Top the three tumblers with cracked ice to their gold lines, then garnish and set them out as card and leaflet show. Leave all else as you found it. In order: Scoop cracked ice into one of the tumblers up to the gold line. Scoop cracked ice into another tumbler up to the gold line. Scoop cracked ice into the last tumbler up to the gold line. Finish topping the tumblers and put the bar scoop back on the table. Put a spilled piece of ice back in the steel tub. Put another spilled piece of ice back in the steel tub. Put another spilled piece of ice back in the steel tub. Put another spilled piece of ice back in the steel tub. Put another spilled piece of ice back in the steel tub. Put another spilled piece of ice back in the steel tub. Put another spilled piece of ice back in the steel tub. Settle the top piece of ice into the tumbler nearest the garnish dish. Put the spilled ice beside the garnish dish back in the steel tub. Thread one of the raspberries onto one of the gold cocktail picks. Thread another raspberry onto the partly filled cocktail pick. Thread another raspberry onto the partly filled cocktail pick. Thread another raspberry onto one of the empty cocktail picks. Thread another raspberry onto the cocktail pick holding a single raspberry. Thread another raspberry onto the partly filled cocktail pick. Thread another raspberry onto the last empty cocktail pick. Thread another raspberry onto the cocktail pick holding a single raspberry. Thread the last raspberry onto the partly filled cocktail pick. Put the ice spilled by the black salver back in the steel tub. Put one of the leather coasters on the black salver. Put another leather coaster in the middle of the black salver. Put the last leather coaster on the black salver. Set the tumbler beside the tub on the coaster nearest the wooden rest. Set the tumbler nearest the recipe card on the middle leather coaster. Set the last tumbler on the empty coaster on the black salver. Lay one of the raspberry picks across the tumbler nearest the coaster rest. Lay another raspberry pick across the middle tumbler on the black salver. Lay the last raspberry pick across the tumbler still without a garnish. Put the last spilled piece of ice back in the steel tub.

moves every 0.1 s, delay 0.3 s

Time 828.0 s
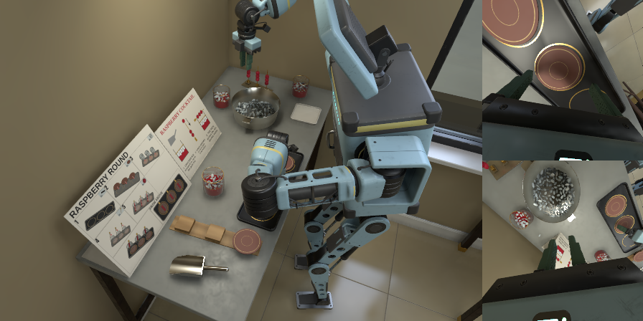C547 R505699557500600500567500426024e575624586 L531768467500600500529500404110e514693396

L481491454500498500500e517487453
L482492454e521490454
L481491454500498500500e524489457
L481492453
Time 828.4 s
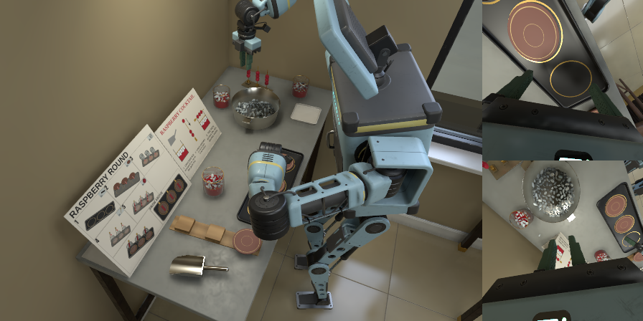C547 R504699557500600500567500426024e575624586 L523764448500600501532501405110e518687376

L482492453499498500500
L482491454499498500500
L482491456500498500500
L484492459
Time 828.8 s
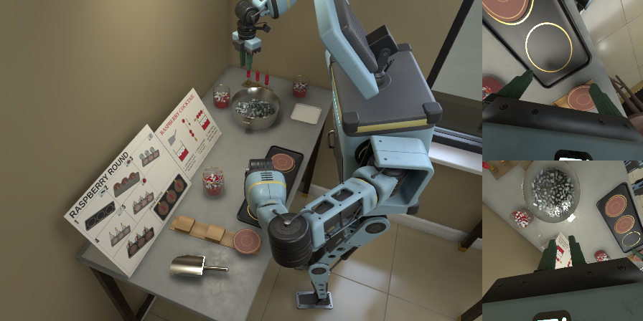C547 R505699557500600500567500426024e575624586 L515760427500600501534501406110e529682356

L488494469499499500500e517494484
L492497481499499500500
L495498491
hold
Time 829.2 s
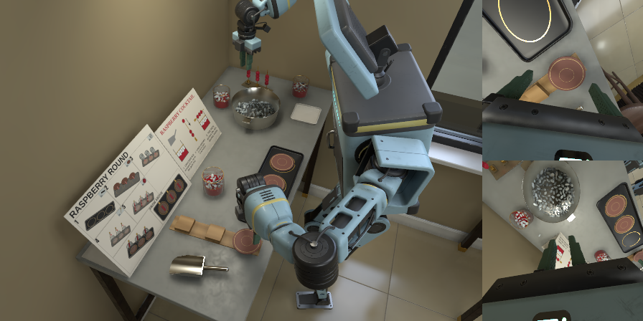C547 R505699557500600500567500426024e575624586 L508756408500600501537501407110e542681343

hold
hold
L501508502
L502517503
L502525503
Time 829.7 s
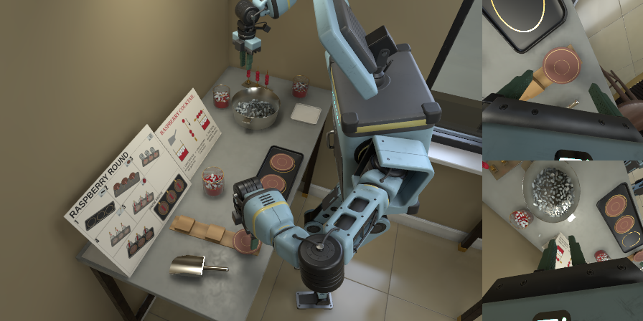C547 R505699557500600500567500426024e575625586 L506755405500600500537500407110e544679341

L501528503
L501526501
L500521500
L500514500
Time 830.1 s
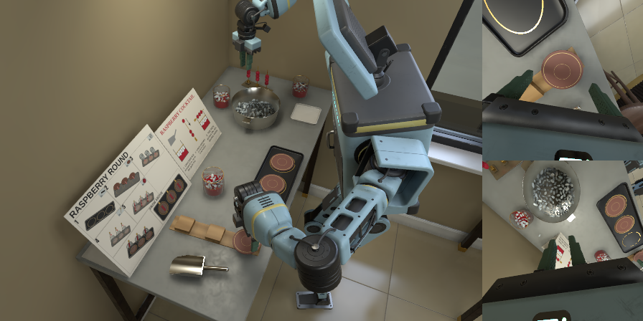C547 R505699557500600500567500426024e575625586 L507762406500600500537500407110e543682342

L500508500
hold
hold
L500500501500500500493
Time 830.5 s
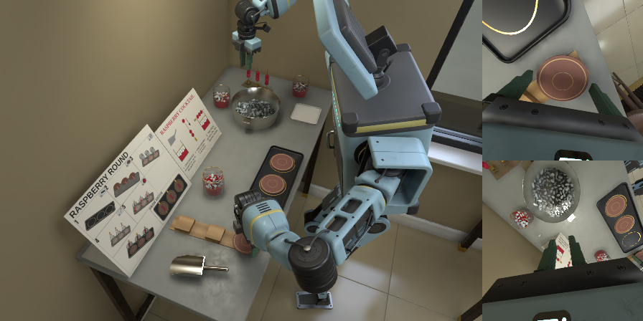C547 R505699557500600500567500426024e575625586 L507771406500600500537500407110e541687343

hold
L500500500
L500500500500500500493
hold
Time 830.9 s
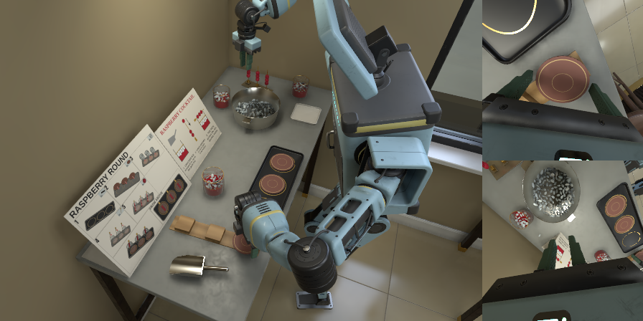C547 R505699557500600500567500426024e575625586 L507772406500600500537500407108e541687343

L500500500500500501493
hold
hold
hold
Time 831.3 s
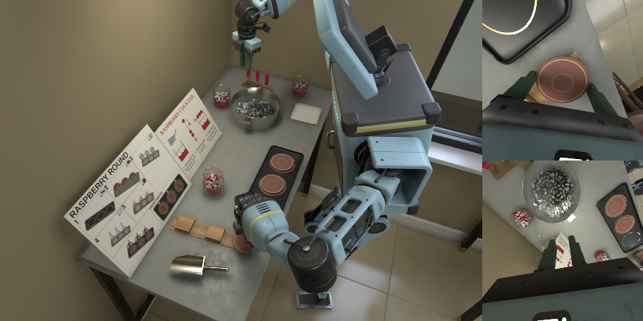C547 R505699557500600500567500426024e575625586 L507772406500600500537500407097e541687344

hold
L500496500e500494500
L500490501
L503484507
L507482515500501499500
L511481528500502499500
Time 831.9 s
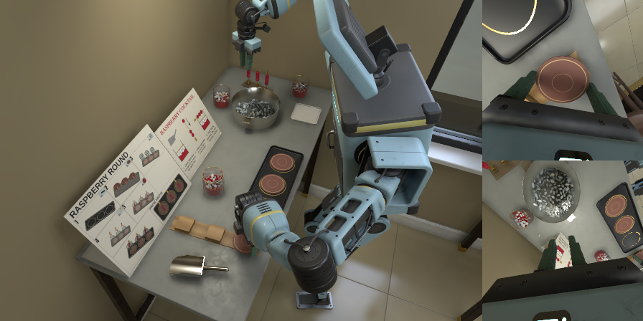C547 R505699557500600500567500426024e575624586 L507772406499600500537500407097e541686343

L515482539500503500500
L517483545500503500500e475493527
L518483547500503500500e473492532
L519485545500503500500e474494534
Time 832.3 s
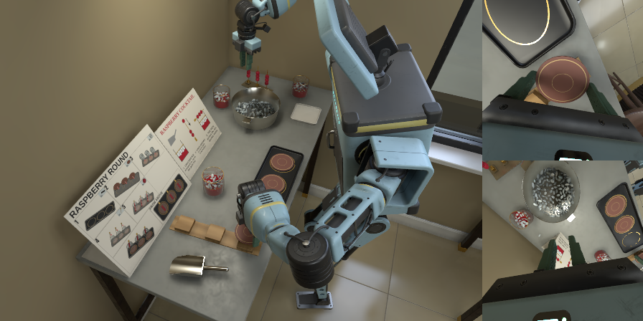C547 R505699557500600500567500426024e575624586 L509765411499600500537500407097e538683346

L517486541500503500500e478495534
L512489532e484496527
L508493520501501500500
L504498509501501499500
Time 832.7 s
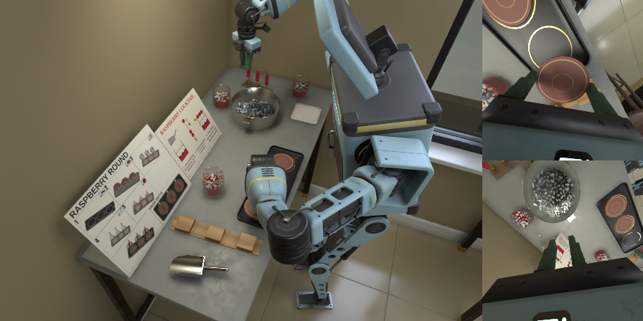C547 R504699557500600500567500426024e575624586 L517758431499600500532500405097e527681359

hold
L500500500
hold
L500501500
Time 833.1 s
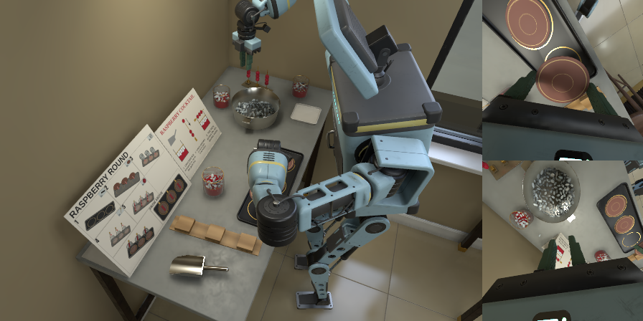C547 R504699557500600500567500426024e575624586 L522753443499600500529500404097e522680368

L500508500
L500516499
L500526499
L500532499
L500531499
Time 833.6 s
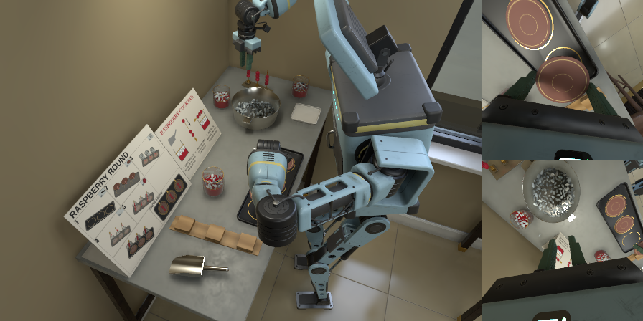C547 R505699557500600500567500426024e575624586 L522755443500600501529501404097e522681368

L500526500e499512505
L500520500
L500514500
L500509500
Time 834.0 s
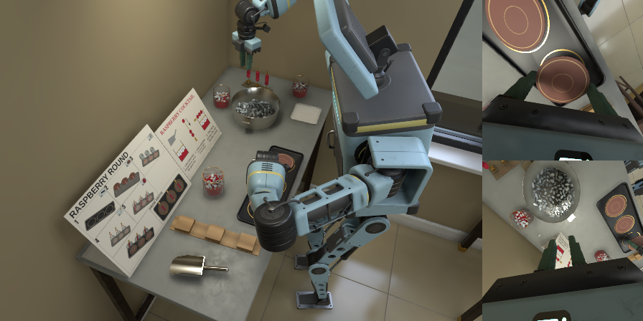C547 R504699557500600500567500426024e575624586 L522767443500600500529500404097e522688369

L499505500
L499502500
hold
hold
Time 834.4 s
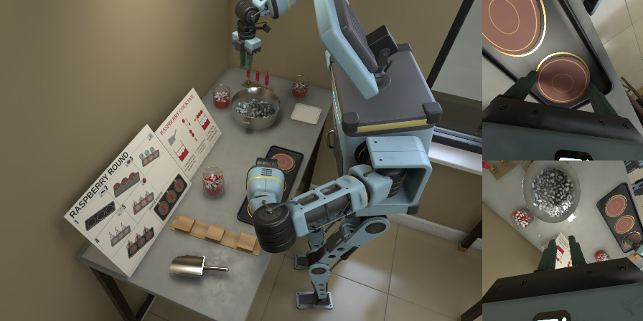C547 R505699557500600500567500426024e575624586 L522774443500600501529501404097e521692370

L500500500
L500502500
L500503500
L500503500
L500502500
L500500500
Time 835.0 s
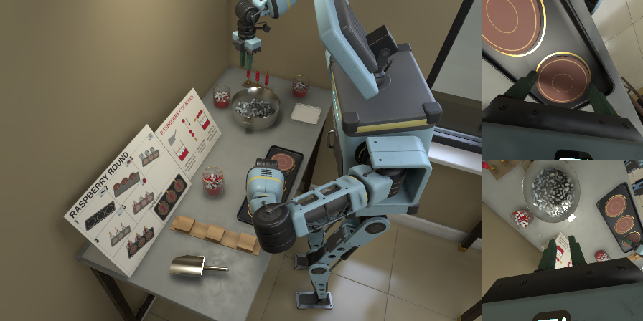C547 R505699557500600500567500426024e575624586 L522775443500600501529501404097e521692370

hold
hold
hold
hold
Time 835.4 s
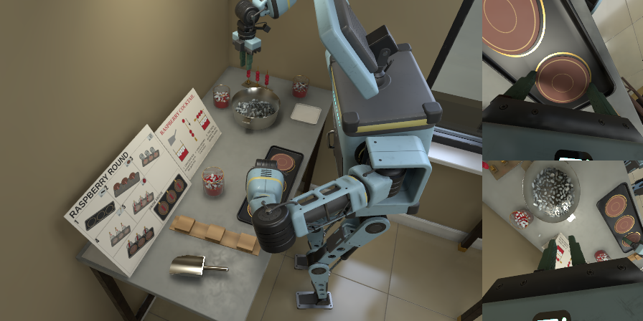C547 R505699557500600500567500426024e575624586 L522776443500600500529500404097e521692371

hold
L500500500500500500513
hold
hold
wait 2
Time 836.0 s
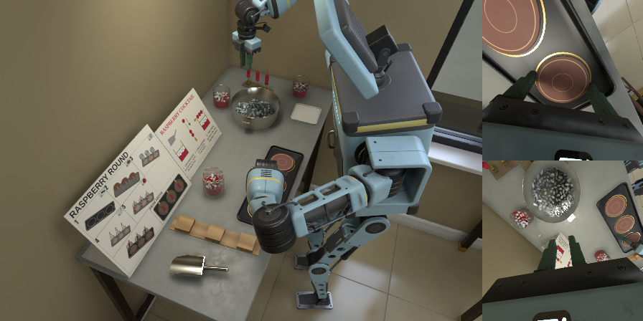C547 R505699557500600500567500426024e575624586 L522776443500600500529501404105e521693370

hold
L500495500
L500487500
L498476499500501500500
L495467497499502500500
L489460495500504500500
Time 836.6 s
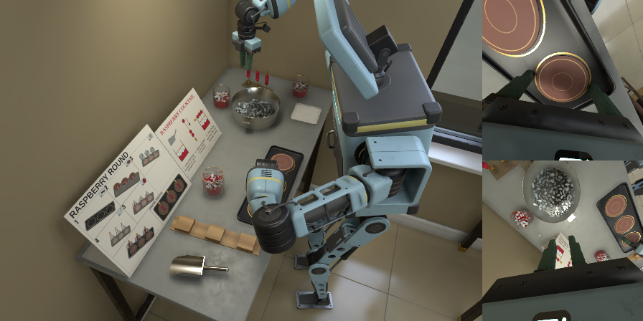C547 R504699557500600500567500426024e575624586 L522775443500600501529501404110e521692370

L485456493500506500500e505471490
L482453492500507500500e506469491
L481452492500507500500
L481453491499507499500
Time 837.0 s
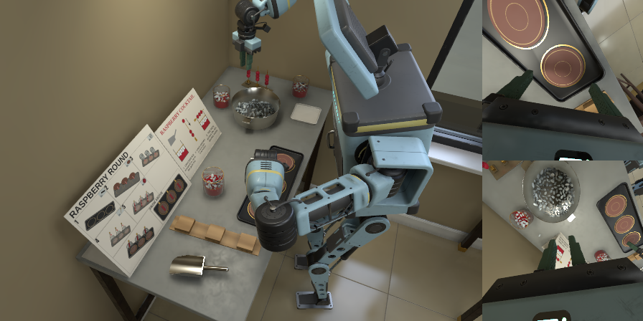C547 R505699557500600500567500426024e575624586 L519761442499600500526501403110e522684367

L480452492499507499500
L480452492500507500500
L481452491500507500500e507478496
L481452491500507500500e506478499
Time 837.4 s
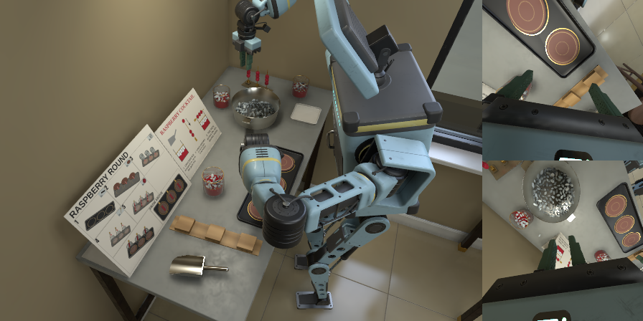C547 R505699557500600500567500426024e575624586 L512743438499600500517500401110e525672363

L480453492500507500500e505479501
L481455492500507500500e503483503
L483458493499506500500e502485505
L487468495499505500500
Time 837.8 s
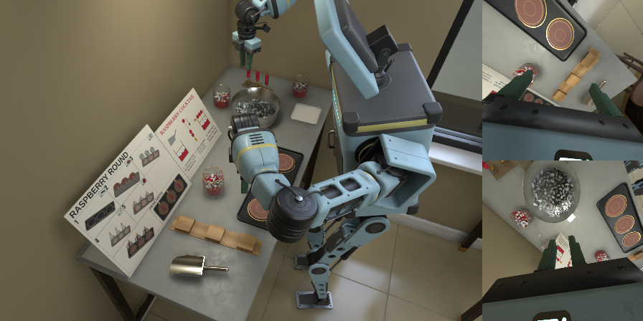C547 R505699557500600500567500426024e575624586 L503721434500600500506500400110e528663361

L492480497500503500500
L496492498500501500500
hold
hold
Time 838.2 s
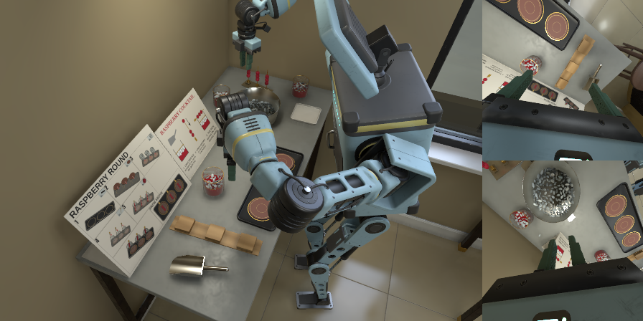C547 R505698557499600500567500426024e575624586 L494700431500600500495500400110e529656363

hold
R496503506499501500517
R491507514497503500539
R485515524495505500500
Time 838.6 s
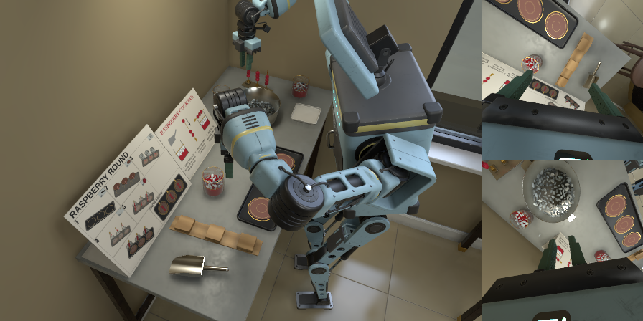C547 R504699557500600500567500426024e575624586 L493698430500600500494500400110e529655363

R480522533494507501538
R480530536495508500500
R483536535496508500526
R484541532498508500500e485525510
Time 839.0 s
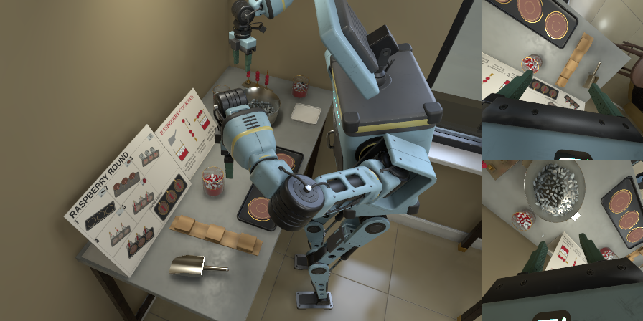C547 R500703565500600494562496422069e573628588 L493698430500600500494500400110e529655363

R484544530501509500500e482524506
R482544529503509499500
R478541528505508499500
R476539528506507499500
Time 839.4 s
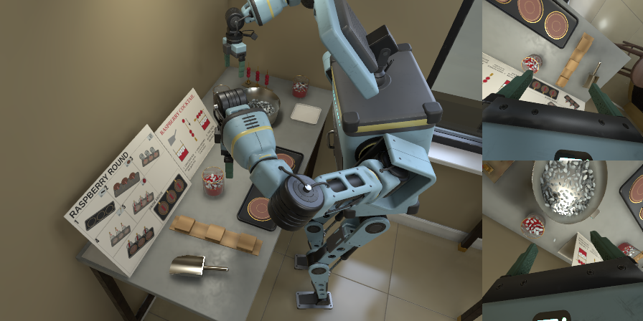C547 R493717578499599489554491416102e567638593 L493698431500600500494500400110e529655363

R476534526506507500500
R480525519504506500500
R486515512503504500500
R493506505
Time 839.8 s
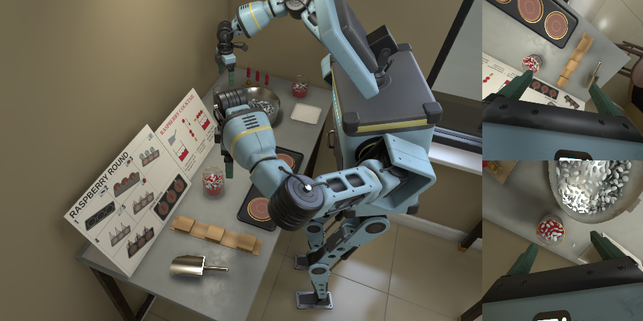C547 R482738592500600496541496409102e554649591 L493698430500600500494500400110e529655363

R498502501501500501500
R500500500
hold
hold
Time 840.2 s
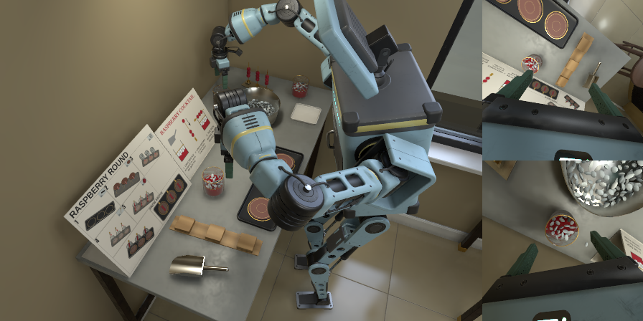C547 R477744597501600500537499407102e547655588 L493698430500600500494500400110e529655363

hold
R500507500
R500515501
R500522501
R500526501
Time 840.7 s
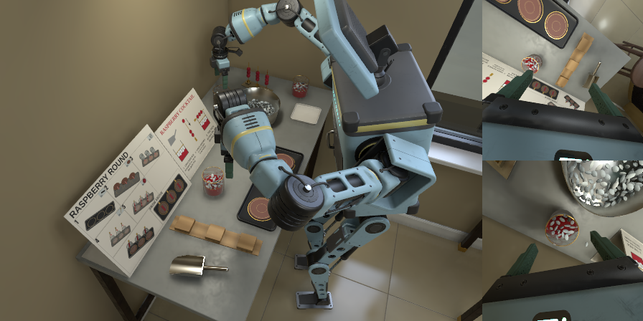C547 R477744597500600500537500407102e547655588 L493698430500600500494500400110e529655363

R500527501
R500524500
R500520500e497513501
R500516500e498512502
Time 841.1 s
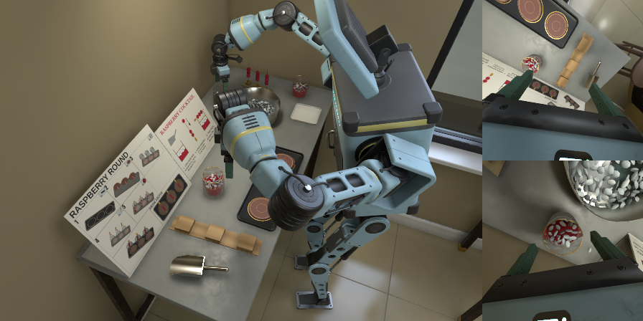C547 R478755597500600500537500407102e545660588 L493698430500600500494500400110e529655363

R500512500
R499507500
R500503500
hold
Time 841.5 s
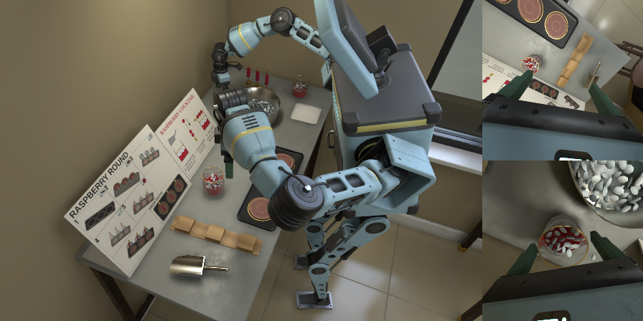C547 R478763597500600500537500407102e543666588 L493699431500600500494500400110e529656363

R500500500500500500460
R500500500500500500460
R500500500500500500460
R500500500500500500460
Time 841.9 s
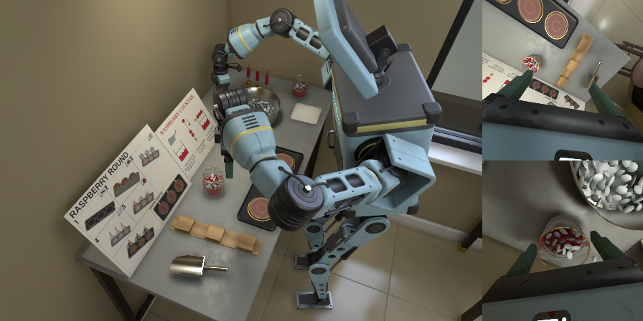C547 R478764597500600500537500407100e543667588 L493698430500600500494500400110e529656363

R500500500500500500490
R500500500500500500490
R500500500500500500490
hold
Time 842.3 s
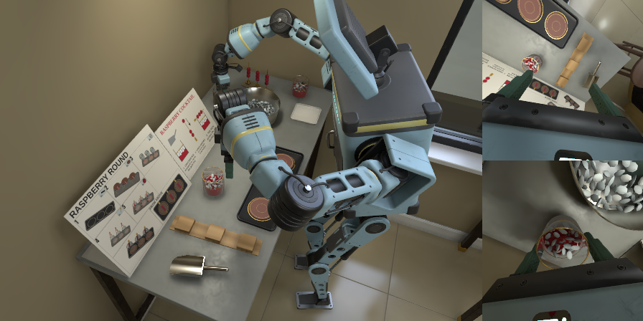C547 R478764597500600500537500407080e543667588 L493698430500600500494500400110e529656363

hold
hold
hold
R500496500
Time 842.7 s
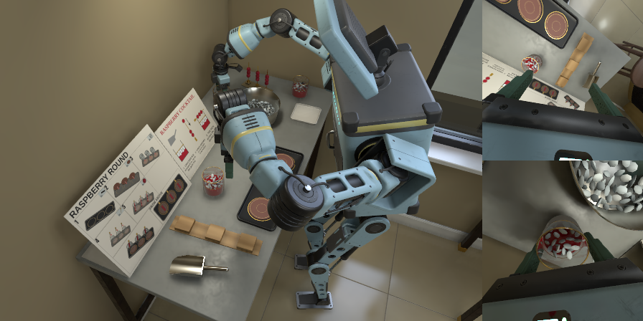C547 R478764597500600500537500407080e543667588 L493698430500600500494500400110e529656363

R500490501
R502479502
R505470503
R509460506
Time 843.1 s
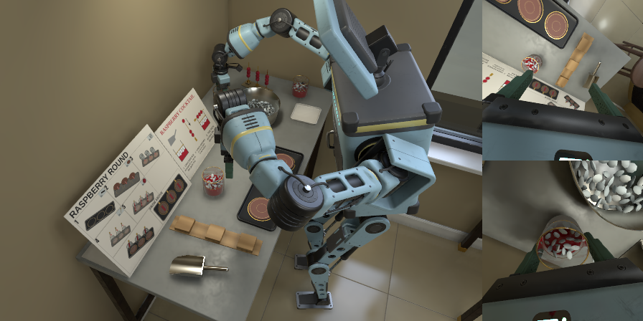C547 R478764597500600500537500407080e543667588 L493699431500600500494500400110e529656363

R515456507
R521456503
R525459497e531474513
R523462485e529474508
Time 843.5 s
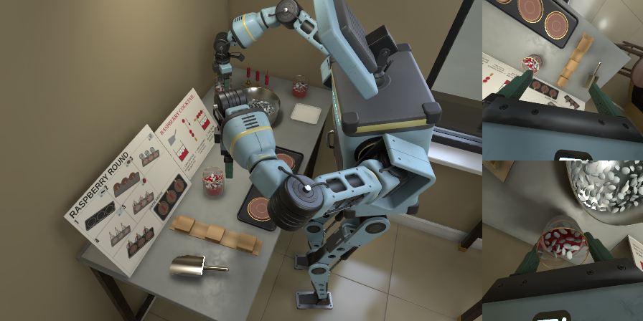C547 R481749599500600500537500407080e547658590 L493698431500600500494500400110e529656363

R519465474
R510465468
R504470468
R499474475
